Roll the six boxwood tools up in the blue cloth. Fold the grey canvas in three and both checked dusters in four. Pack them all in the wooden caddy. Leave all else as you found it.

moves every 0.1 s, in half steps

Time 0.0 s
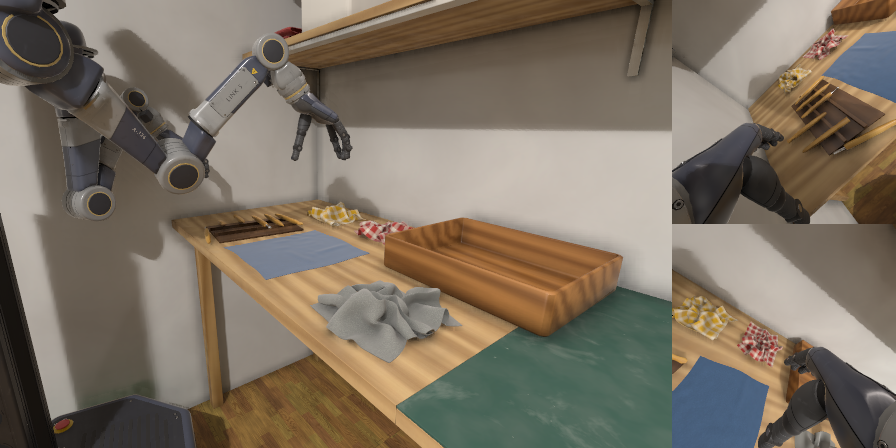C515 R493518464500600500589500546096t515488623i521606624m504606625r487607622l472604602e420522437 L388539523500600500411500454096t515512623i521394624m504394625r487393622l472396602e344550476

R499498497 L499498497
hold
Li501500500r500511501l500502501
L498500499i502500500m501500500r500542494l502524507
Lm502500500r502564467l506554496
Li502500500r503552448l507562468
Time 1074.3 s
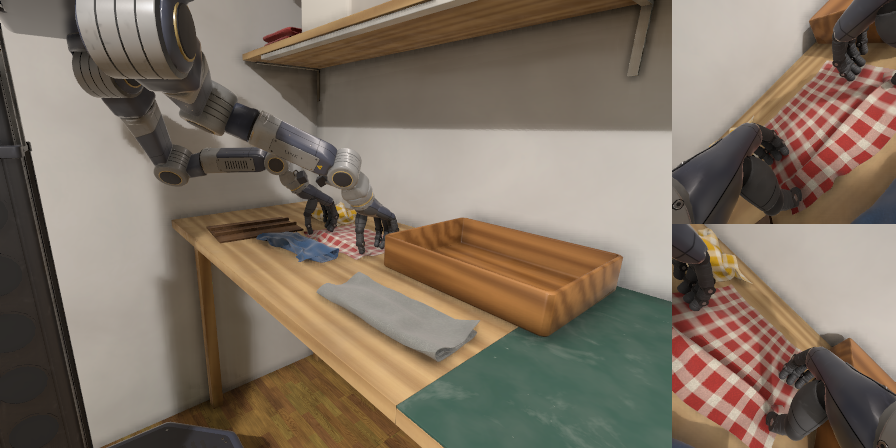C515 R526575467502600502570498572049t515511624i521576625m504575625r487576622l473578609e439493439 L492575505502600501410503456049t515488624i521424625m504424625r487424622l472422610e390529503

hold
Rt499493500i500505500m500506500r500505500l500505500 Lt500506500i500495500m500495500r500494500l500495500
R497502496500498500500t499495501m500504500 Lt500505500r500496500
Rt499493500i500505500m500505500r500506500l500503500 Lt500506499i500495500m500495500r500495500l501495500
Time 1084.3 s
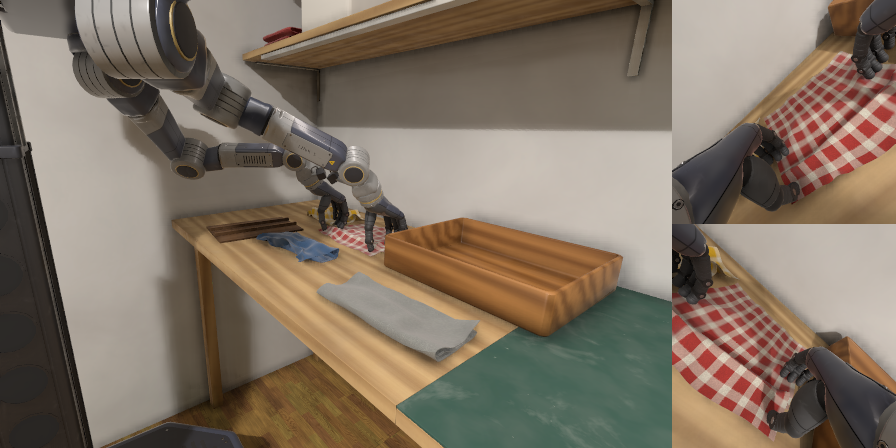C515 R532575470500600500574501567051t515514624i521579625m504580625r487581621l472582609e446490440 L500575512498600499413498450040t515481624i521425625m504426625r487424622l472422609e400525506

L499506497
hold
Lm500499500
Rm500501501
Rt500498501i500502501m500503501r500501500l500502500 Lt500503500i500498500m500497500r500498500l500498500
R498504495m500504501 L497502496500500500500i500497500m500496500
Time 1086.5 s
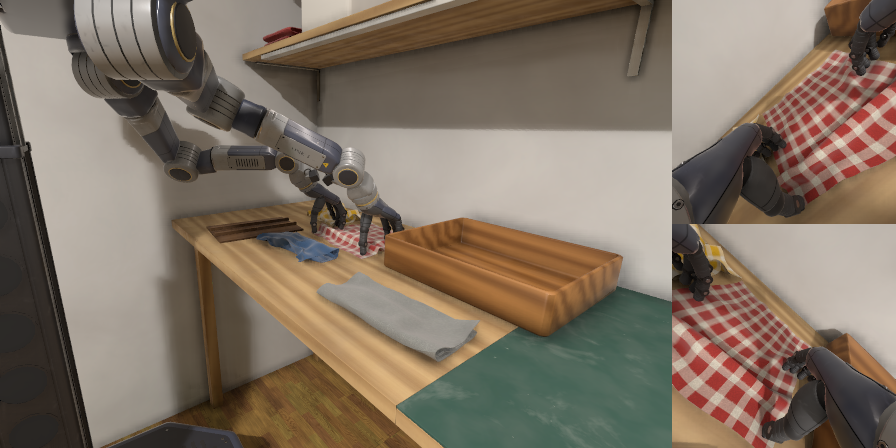C515 R529575468500600500574500567082t515499624i521594625m504598625r487594621l473592608e443491440 L497575510500600500413500450075t515497624i521410625m504405625r487408622l472407608e396527505

Rm500497501 Lm501502501
R498504495t500498500i500502500m500499501r500502500l500503499 Lt500502500i500497500m500500501r500498500l500498499
L497502496
R495504493t500496500i500503500m500501501r500504500l500503498 L496502494500500500500t500504500i500495500m500498500r500496500l500496498
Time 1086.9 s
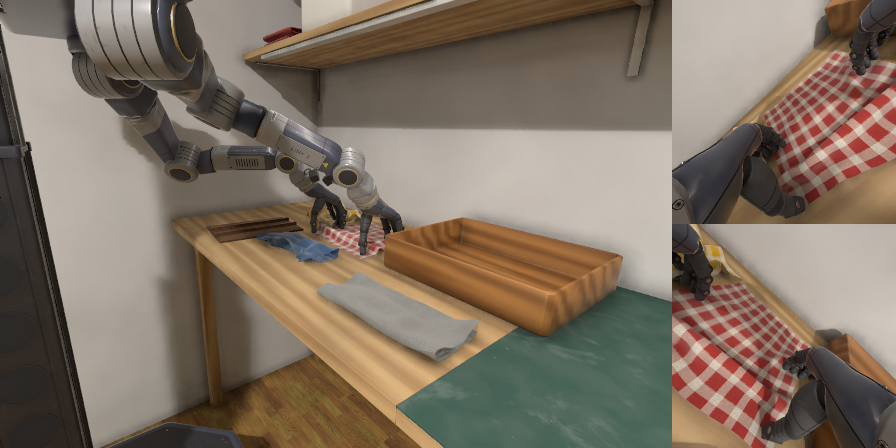C515 R529575468500600500574500567084t515498624i521595625m504598625r487595621l473596607e443491440 L497575510500600500413500450077t515499624i521408625m504405626r487407622l473407608e395527505

R495504493 L495502493t500504500m500498500
R495504493t500496500i500504500m500501500r500504500l499504498 L494502495t500504500i500496500m500497500r500496500l499494498
R495504493t500498500m500501500 L494502495t500504500i500497500m500497500r500496500
R495504493t500497500i500504500m500502500r500504500l499506497 L494502495t500504500i500496500m500497500r500496500l499494497
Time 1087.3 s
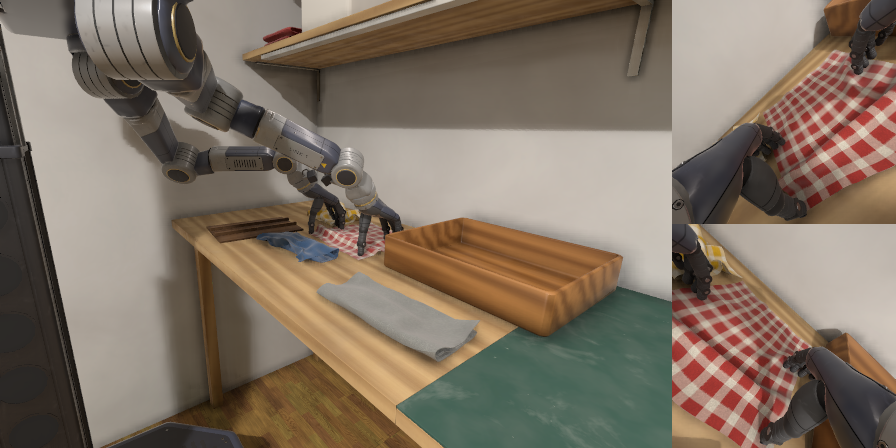C515 R529575467501600500574500567091t515494624i521599625m504601625r487599621l473596606e442491440 L496575509500600500413501450086t515503624i521403625m504401625r487403622l473404607e394528504

R495504493 L494502495t501505500i500496500m500496500r500496500
R495504493t500496499i500503500m499502500r500504500l500505497e502496501 L494500495t501505499i500497500m500496500r500496500l500497498
R495502493m499502500e502494501 L494500495t501506499i500497500m500496501r500496500l500498499
R495502493t500495498i500503499m499503500r500504500l499506497e500498500 L495502496t500506498i500496499m500495500r500495500l500497498
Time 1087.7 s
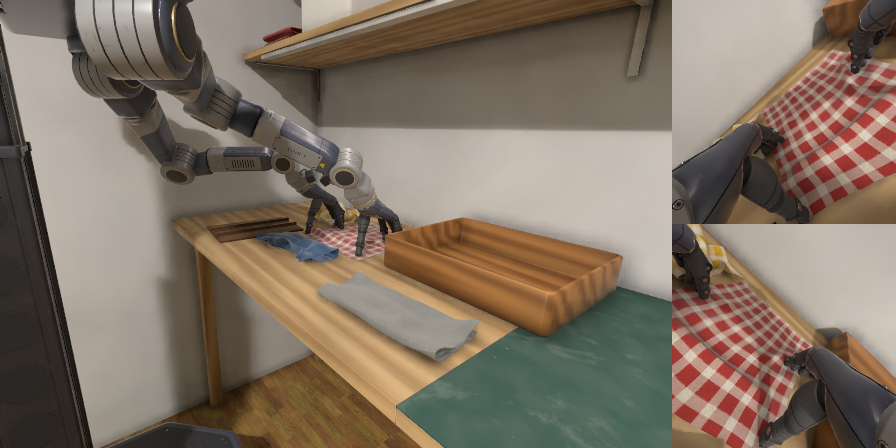C515 R528575466500600500574500567096t515491624i521604625m504605625r487603621l473599605e441491440 L495575509500600500413500450096t515509624i521398625m504396625r487398622l472399604e393528504

R495502493m500502501 L494500495t500503499m500495500l500497498
R496502494t500498500 L494500495
R498502495
Ll500499500
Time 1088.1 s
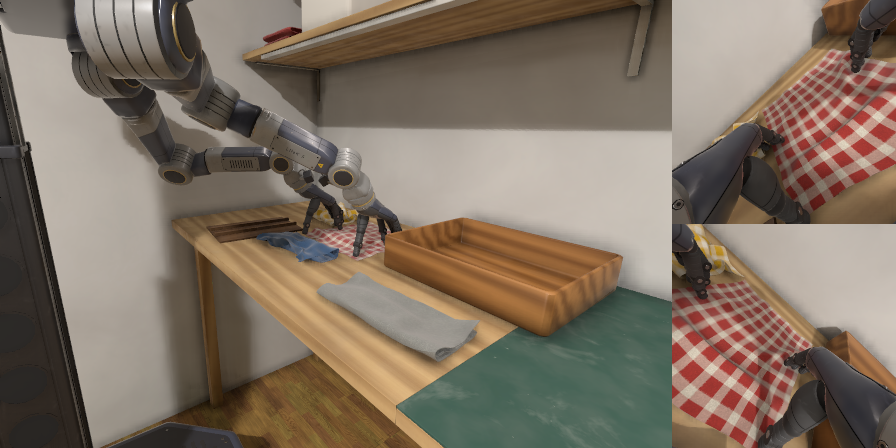C515 R527575466500600500574500567096t515486622i521604625m504609625r487607621l472605602e440491440 L494575508500600500413500450096t515512623i521398626m504391625r487394622l472396602e392529504

Rm500498500 Lm500501500
Rm500497500
Lm500502501
Rm500496501 L499500497
Lm500503501
R497500496t500501500m499495501 L499500497m500503500
